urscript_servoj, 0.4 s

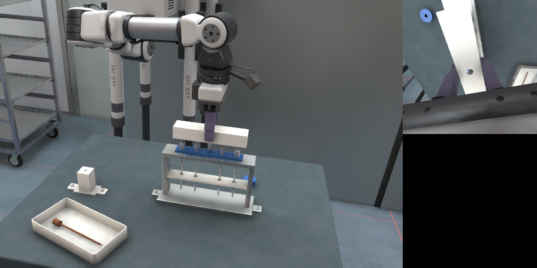R joints 1 109 -87 82 -72 95 -13, 660 384 195, 1 0 -100, 99 10 1, 36. Torso joints 577. Base. Camera 1385 561 562, -86 -24 -45, -29 96 5
servoj([0.0092, 1.8951, -1.5189, 1.4337, -1.2621, 1.6582, -0.2275])
rq_move(170)
set_torso([0.577])
set_base([0.000, 0.000, 0.0000])

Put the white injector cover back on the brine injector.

servoj([0.0137, 1.8875, -1.5247, 1.4462, -1.2689, 1.6469, -0.2216])
rq_move(184)
set_base([0.000, 0.000, 0.0001])
